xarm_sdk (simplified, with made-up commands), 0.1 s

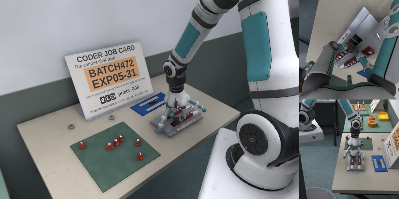R 339 -296 44, -15 -12 -98, 77 -64 -4, 84, tips 0 -17 148, 112 -36 129, 9 13 148, -69 95 129, -112 -36 129. Camera 174 427 604, 33 -77 -55, -90 -43 6
arm.set_servo_cartesian([338.7, -295.9, 43.9, -177.8, 11.0, 50.8])
arm.set_gripper_position(452)
arm.move_thumb(0.0, -16.9, 147.6)
arm.move_index(111.7, -36.2, 129.4)
arm.move_middle(9.4, 12.5, 148.2)
arm.move_ring(-68.7, 95.2, 129.5)
arm.move_little(-111.7, -36.2, 129.4)

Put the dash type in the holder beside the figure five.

arm.set_servo_cartesian([339.5, -296.0, 43.2, -177.7, 10.5, 50.8])
arm.set_gripper_position(369)
arm.move_thumb(0.0, -12.9, 145.6)
arm.move_index(111.9, -36.3, 129.2)
arm.move_middle(8.7, 8.7, 146.8)
arm.move_ring(-68.8, 95.4, 129.3)
arm.move_little(-112.0, -36.3, 129.2)
